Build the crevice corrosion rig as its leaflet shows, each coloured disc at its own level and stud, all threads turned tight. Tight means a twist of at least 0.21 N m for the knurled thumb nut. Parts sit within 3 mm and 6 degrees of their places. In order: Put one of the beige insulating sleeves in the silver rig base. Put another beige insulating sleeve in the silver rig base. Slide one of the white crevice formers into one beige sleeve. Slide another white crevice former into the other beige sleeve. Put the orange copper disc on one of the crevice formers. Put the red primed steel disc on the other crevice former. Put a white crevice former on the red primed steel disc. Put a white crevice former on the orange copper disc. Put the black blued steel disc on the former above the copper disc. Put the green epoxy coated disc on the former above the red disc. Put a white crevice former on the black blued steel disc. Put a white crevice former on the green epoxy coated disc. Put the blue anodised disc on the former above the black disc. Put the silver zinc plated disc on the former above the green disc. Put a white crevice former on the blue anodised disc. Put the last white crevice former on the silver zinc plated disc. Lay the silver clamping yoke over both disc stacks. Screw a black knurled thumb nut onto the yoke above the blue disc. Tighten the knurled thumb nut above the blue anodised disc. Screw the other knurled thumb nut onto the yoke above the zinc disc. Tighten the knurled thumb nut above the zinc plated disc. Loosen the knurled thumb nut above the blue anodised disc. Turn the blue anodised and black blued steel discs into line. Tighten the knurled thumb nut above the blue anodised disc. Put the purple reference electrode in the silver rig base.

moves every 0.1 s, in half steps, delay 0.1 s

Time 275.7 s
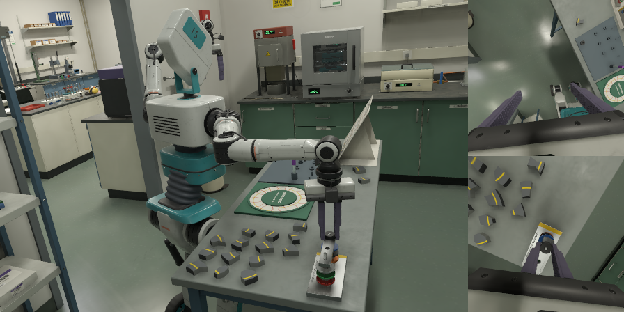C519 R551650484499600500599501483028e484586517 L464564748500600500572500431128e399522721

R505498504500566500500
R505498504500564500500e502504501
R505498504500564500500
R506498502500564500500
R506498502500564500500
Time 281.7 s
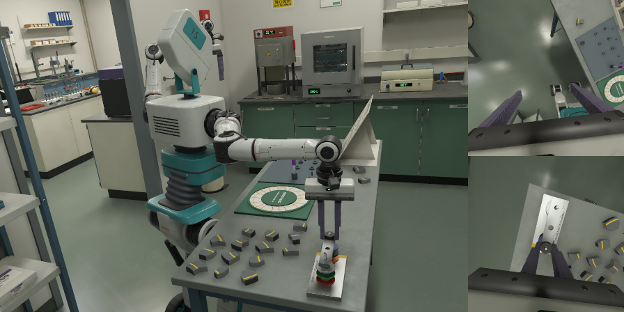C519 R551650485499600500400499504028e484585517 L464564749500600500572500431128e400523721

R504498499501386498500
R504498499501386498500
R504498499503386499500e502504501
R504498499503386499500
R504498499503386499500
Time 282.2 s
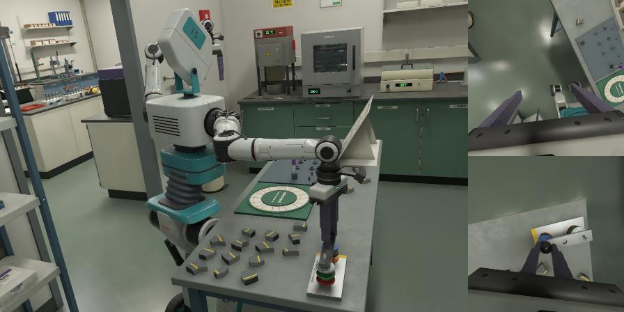C519 R551650485499600500440499420028e485586517 L464564749500600500572500431128e399522721

R506498500503386497500e504500499
R506498502503386497500
R506498502503386499500e504504499
R506498502503386499500
R506498502504386499500
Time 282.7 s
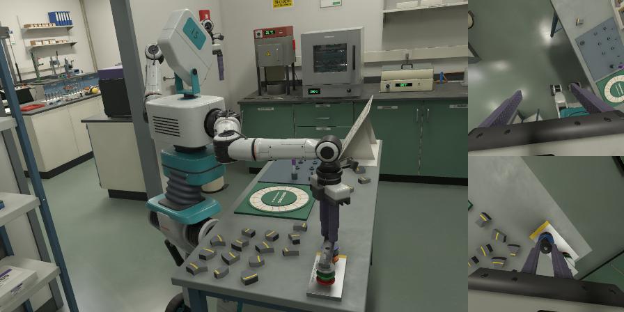C519 R551650484498600500542500409028e485586517 L464564749500600500572500431128e400523721

R506498502504386499500e506500500
R505498504504386499500
R503496503504386499500
R503496503502386501500e504500499
R503496503502386501500
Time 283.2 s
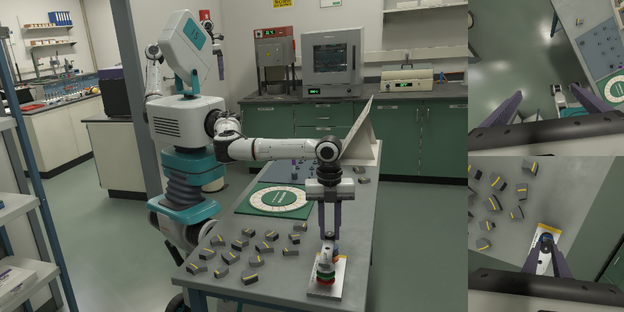C519 R551650484499600500600501505028e484586517 L465564748500600500572500431128e400523721

R503496503502386501500e502502501
R503496503502392501500
R503498503502422501500
R501498503502456501500
R501498503502480501500
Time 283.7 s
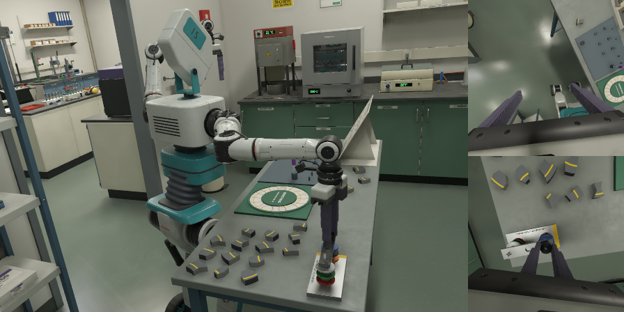C519 R551650484499600500561501579028e485585517 L464564748500600500572500431128e400523721

hold
hold
R501498503500546500500e500508500
R501498503500594500500
R501498503498610499500
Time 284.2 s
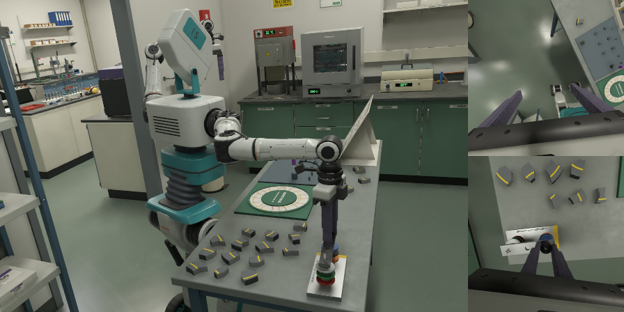C519 R551650484498600500573501569028e485586517 L465564748500600500572500431128e400522721

R501498503498610499500e503500499
R503498503498610499500
R503498503498608499500
R503498503498592499500e503502499
R503498503500574500500
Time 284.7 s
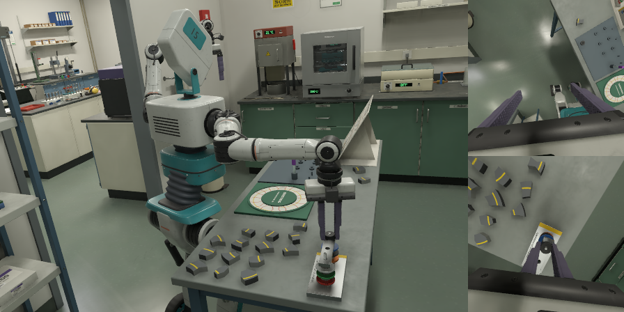C519 R551650484499600500598501483028e485585517 L464564748500600500572500431128e400523721

R503498503500566500500
R504498501498564499500
R504498501498564499500
R504498501498564499500e500504500
R506498502498564499500
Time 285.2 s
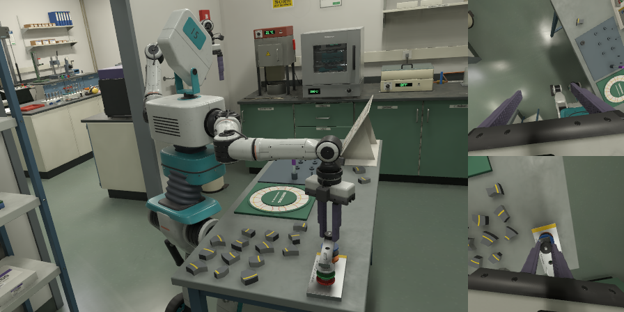C519 R551650484498600500564501423028e485586517 L464564749500600500572500431128e400523721

R506498502498562499500
R506498502499562497500
R506498502499564497500
R506496502499564497500e498506499
R506496502498564499500
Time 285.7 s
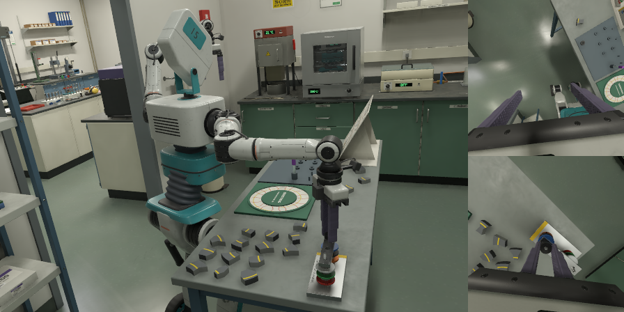C519 R551650484498600501515501401028e485585517 L464564749500600500572500431128e400523721

R506496502496564499500
R504496499496564499500
R504496499496564499500
R504496499496564499500e503504499
R504496499496564499500
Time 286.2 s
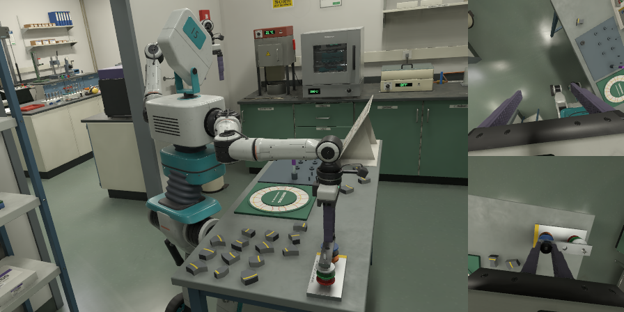C519 R551650484498600501457500410028e485585517 L464564749500600500572500431128e399522721

R504496499496564499500
R504496499496564499500
R504496499498560499500
R504496499498538499500
hold
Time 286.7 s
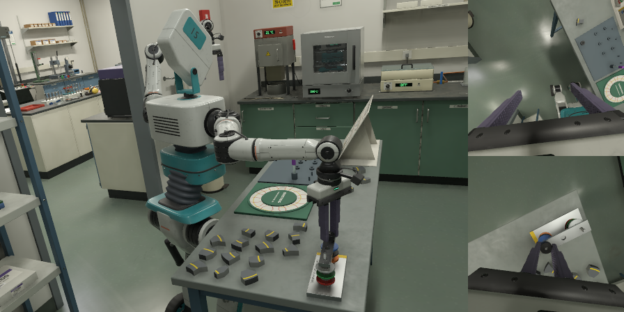C519 R551650485498600501413499451028e485586517 L464564749500600500572500431128e399522721

R504496499498504499500
hold
R504496499498506499500
R504496499498524499500
R504496499497544501500e499504502
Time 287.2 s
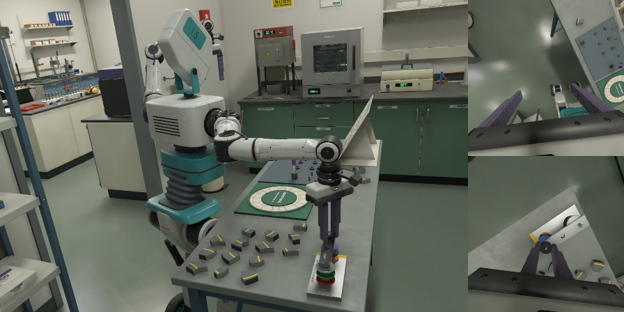C519 R551650485498600501411499455028e485586517 L464564749500600500572500431128e400522721

R504496499497552501500
R504496499497554501500
R503496499497556501500
R503496499497552501500
R503496499497532501500
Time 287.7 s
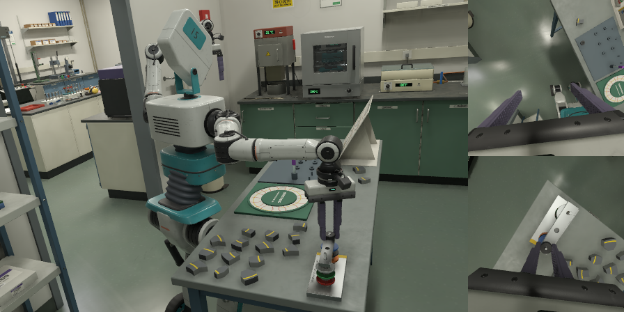C519 R551650485499600501400499499028e485586517 L464564749500600500572500431128e400523721

hold
hold
R503496499497524501500e504506499
R503496499497542501500
R503496499497530501500
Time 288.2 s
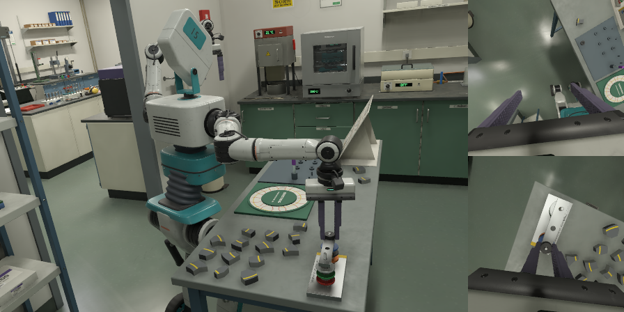C519 R551650485498600501403498523028e485586517 L465564748500600500572500431128e399522721

hold
hold
R503496499500524500500
R503496499500542500500
R503496499500530500500
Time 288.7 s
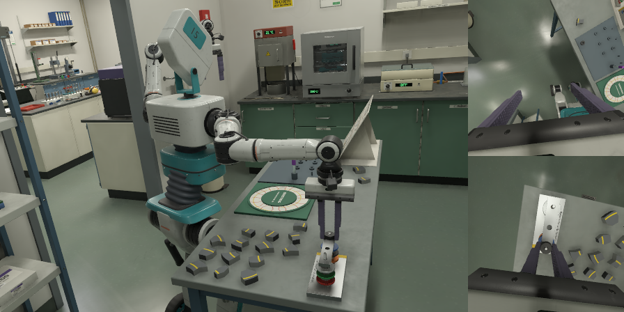C519 R551650485498600501409498541028e485586517 L464564749500600500572500431128e399522721

hold
hold
R503496499498524499500
R503496499497542501500
R503496499499530502500
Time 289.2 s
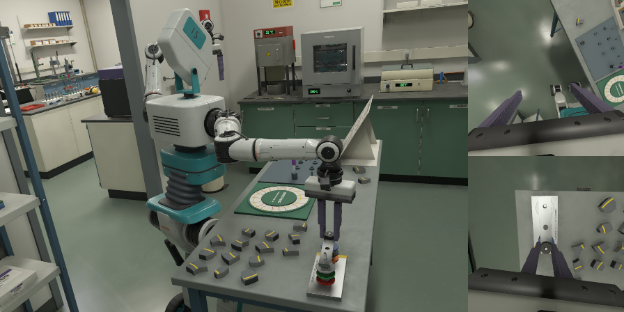C519 R551650485498600501418498558028e485586517 L464564749500600500572500431128e399522721

R503496499500512500500
hold
hold
R502496501500454500500e500506500
R502496501502406501500
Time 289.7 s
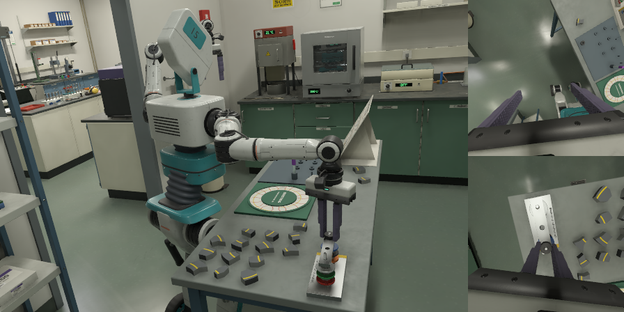C519 R551650485498600501421498561028e485586517 L464564749500600500572500431128e399522721

R503496499503388499500
R503496499503386499500e500502500
R503496499503386499500
R503496499503386499500
R504496499503386499500e502500501
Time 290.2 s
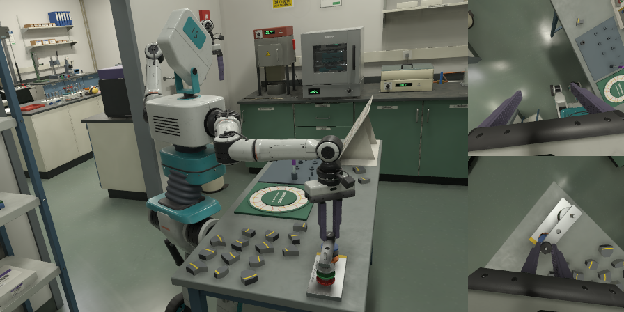C519 R551650485498600500408498461028e485586517 L464564749500600500572500431128e399522721

R504496499503386499500
R504496499503386499500
R504496499503386499500e497502501
R504496499503386497500
R504496501505386497500
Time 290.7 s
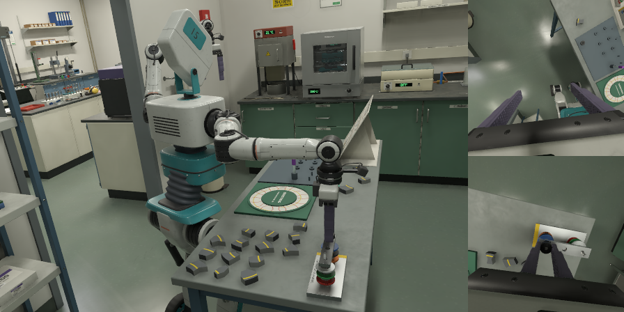C519 R551650484498600500490499400028e485586517 L464564749500600500572500431128e400523721

R504496501504386499500e502502501
R504496501504386499500
R504496501504386499500
R504496501504386499500e502502501
R503496503504386499500
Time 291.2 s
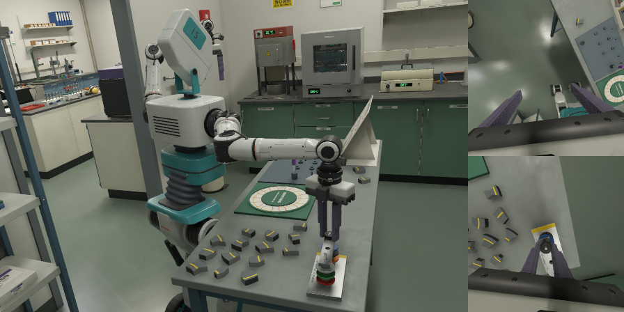C519 R551650484498600500583501444028e485586517 L464564749500600500572500431128e400523721

R503496503504386501500
R503496503504386501500e511500499
R503496503504388501500
R503496503504388501500
R501496503504392501500e506498500
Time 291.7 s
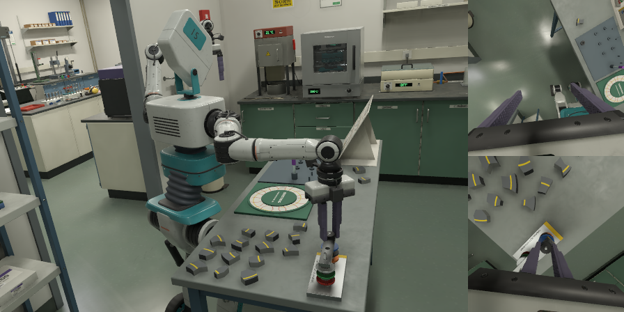C519 R551650484498600500593502537028e485586517 L464564749500600500572500431128e400523721

R501496503502422501500
R501496503502456501500
R501496503502480501500
hold
hold
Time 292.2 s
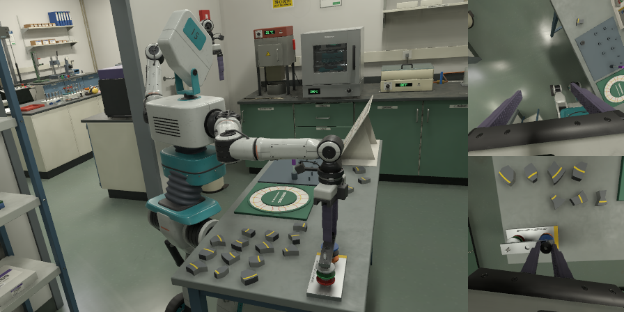C519 R551650484497600500555501584028e486585517 L465564748500600500572500431128e400523721

R501496503500546500500
R501496503498594499500e503504499
R501498503498610499500
R501498503496606499500
R501498503496580501500
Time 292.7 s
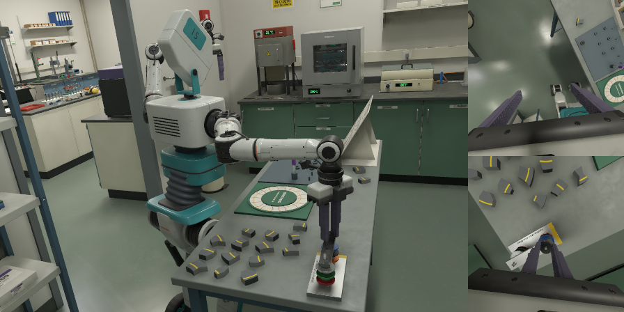C519 R551650484498600501590501543028e485586517 L465564748500600500572500431128e400523721

R501496503497552501500e500506500
R503496503500540500500
R503496503500538500500
R503498503500538500500
R503498503500536500500
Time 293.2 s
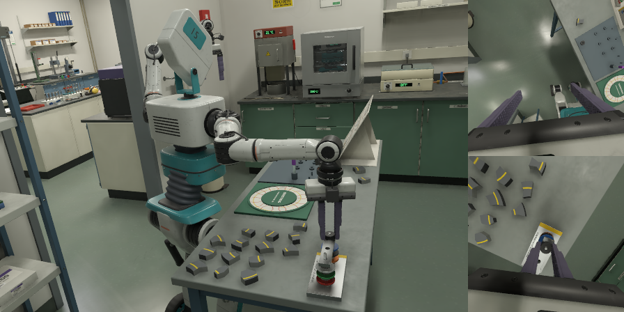C519 R551650484498600500600502490028e485586517 L464564748500600500572500431128e400523721

R503496503500530500500
R503496503500524500500
R503496503500522500500
R500500500500500500500
R500500500500490500500
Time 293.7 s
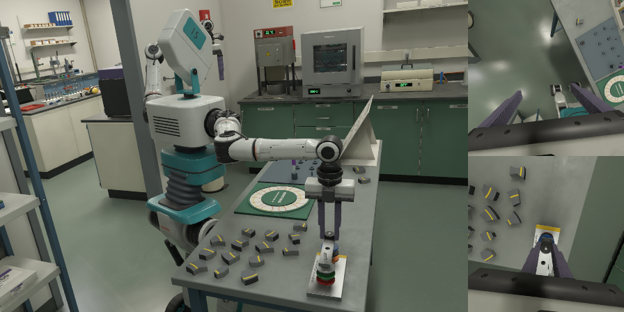C519 R551650484498600501593502464028e485586517 L464564748500600500572500431128e400523721

hold
hold
hold
R499500502500522500500
R499500502500546500500
R500500500498554499500
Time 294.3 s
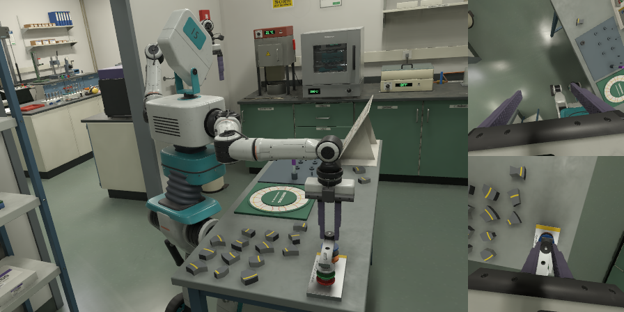C519 R551650484498600501593502462028e485586517 L464564749500600500572500431128e400523721

R500500500497554501500e500506500
R500500500497552501500
R502498501500548500500
R502498501500530500500
R502498501500510500500
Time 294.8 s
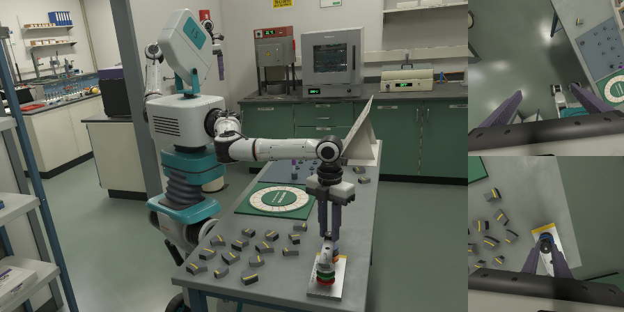C519 R551650484498600501561502421028e485586517 L464564749500600500572500431128e399522721

hold
hold
R500498500500520500500
R500498500500538500500
R502498501500528500500
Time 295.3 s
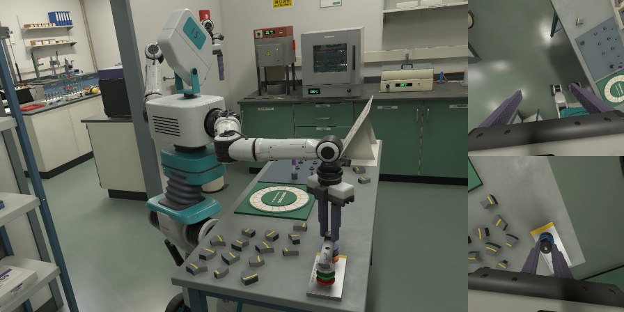C519 R551650484498600501551502414028e485585517 L464564749500600500572500431128e399522721

hold
hold
R502498501498520499500
R500498500497538501500
R500498500498528499500e501504498
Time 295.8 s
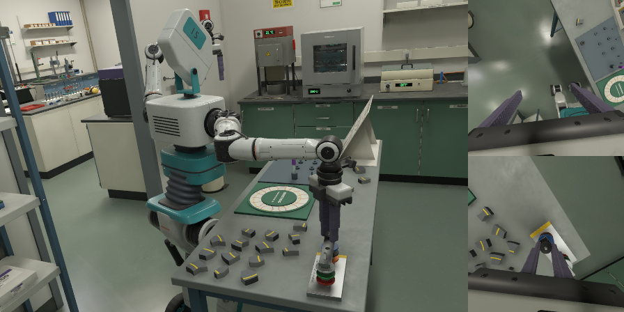C519 R551650484498600501537502407028e485585517 L464564749500600500572500431128e399522721

R502498501500510500500
hold
hold
R502498501498520499500
R502498501498538499500
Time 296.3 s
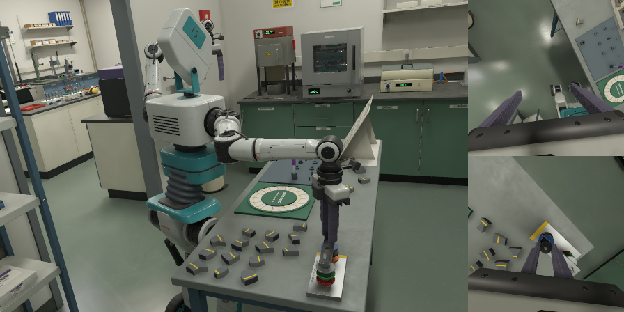C519 R551650484498600501523501403028e485586517 L465564749500600500572500431128e399522721

R500498500500528500500
hold
hold
R502498501498520499500
R502498501498540499500
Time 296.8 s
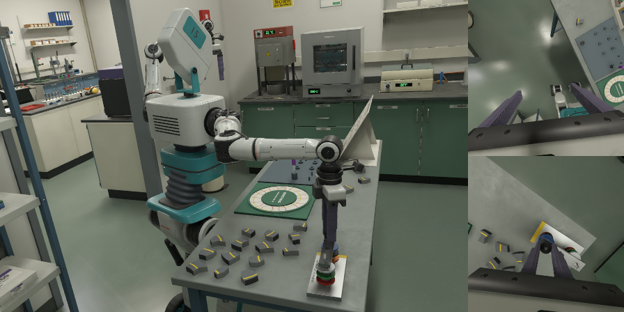C519 R551650484498600501505501400028e485585517 L465564749500600500572500431128e399522721

R500498500498546499500e503502499
R500498500497542501500
R500498500497526501500
hold
hold
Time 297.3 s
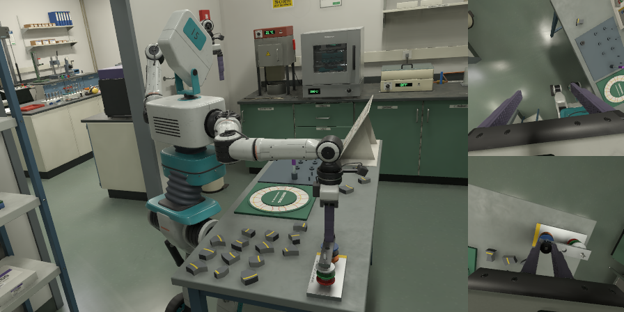C519 R551650484498600501472501404028e485585517 L465564749500600500572500431128e400523721

hold
hold
R501498498498520499500
R501498498498538499500
R501498498497544501500e497504501
R501498498497542501500
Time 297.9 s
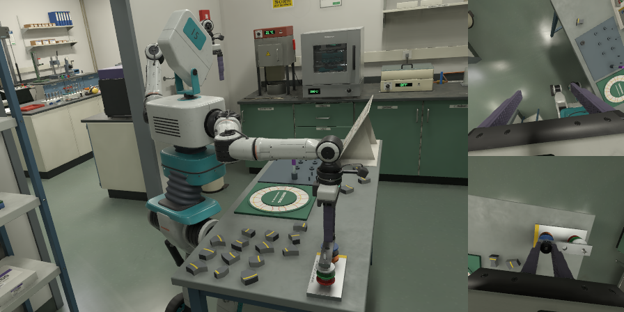C519 R551650484498600502455501411028e485586517 L464564749500600500572500431128e400523721

R501498498497528501500
hold
hold
R501498498497520501500
R501498498497538501500
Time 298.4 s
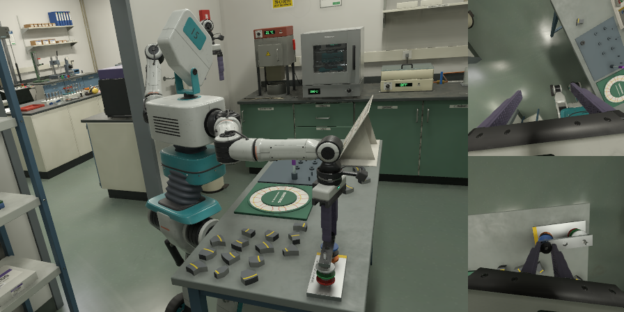C519 R551650485498600502441500420028e485586517 L464564749500600500572500431128e400523721

R501498498497544501500
R501498498497542501500
R501498498497526503500
R501498498497510503500
R501498498497502501500
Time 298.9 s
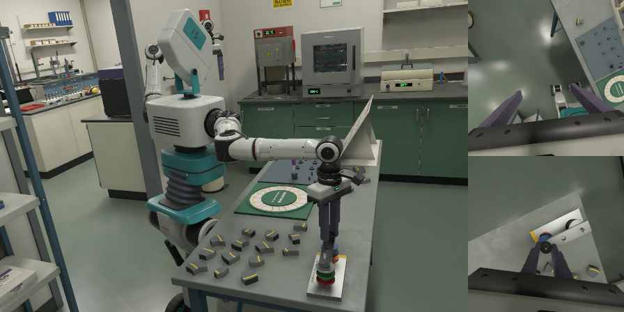C519 R551650485498600502417500444028e485585517 L464564749500600500572500431128e400523721

hold
R501498498497504501500
R501498498497520501500e497504501
R501498498497536501500
R501498498497544501500
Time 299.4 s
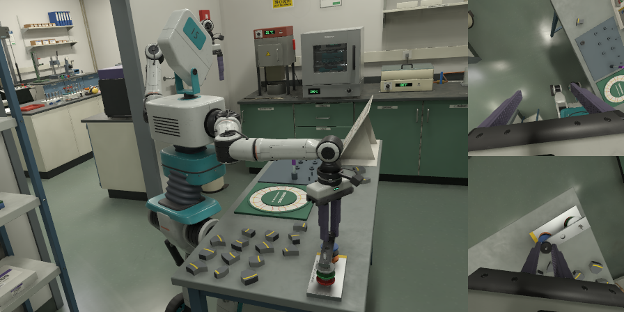C519 R551650485498600502411499453028e485586517 L465564749500600500572500431128e400523721

R501498498497542503500
R501498498497526503500
hold
R501498498497502501500
hold
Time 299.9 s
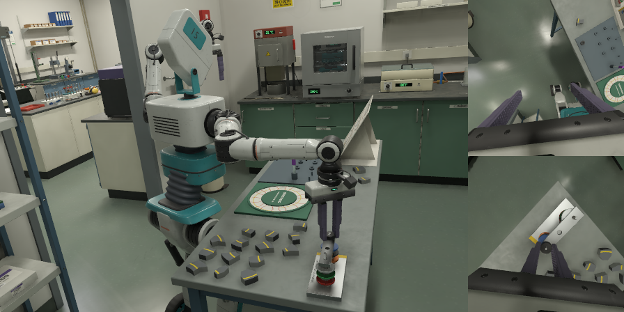C519 R551650485498600502403498476028e485585517 L464564749500600500572500431128e400523721

hold
R501498498497520501500
R501498498497538501500
R499498497497544503500e502502501
R499498497497542503500
R499498497499528502500
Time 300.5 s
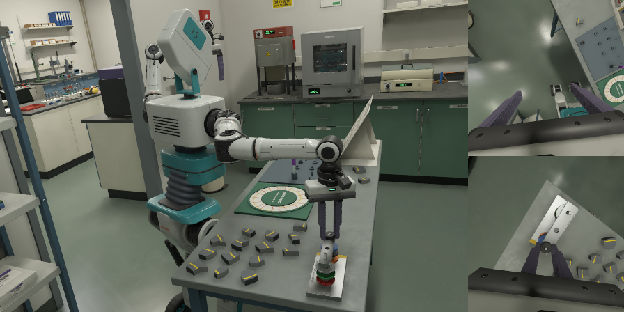C519 R551650485498600502400498503028e485586517 L465564749500600500572500431128e400523721

R498498499499510502500
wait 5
R499496497
hold
hold
R498496499499520504500
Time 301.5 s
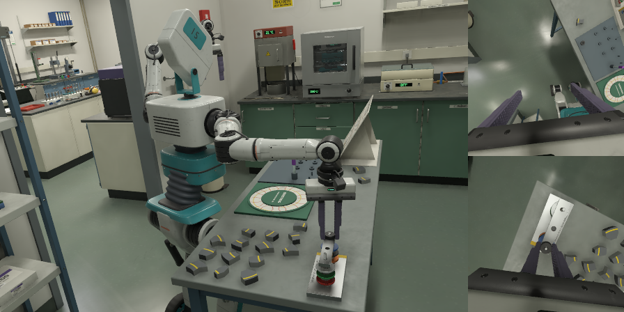C519 R551650485498600502401498511028e485586517 L465564749500600500572500431128e400523721

R498496499499540504500
R496496499499546504500
R496496499499542504500
R496496499499526504500
R496496499499510502500
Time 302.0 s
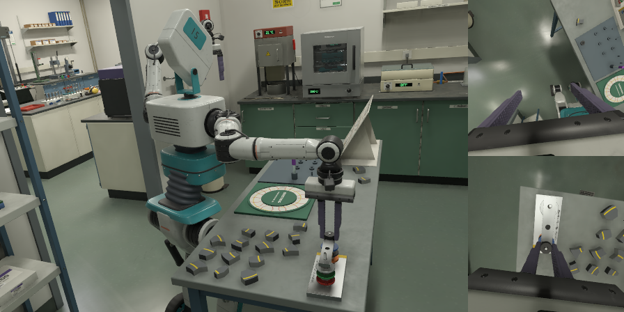C519 R551650485498600502410498543028e485585517 L465564749500600500572500431128e400523721

hold
hold
R496496499499520504500e506502500
R496496499499540504500
R496496499499546504500
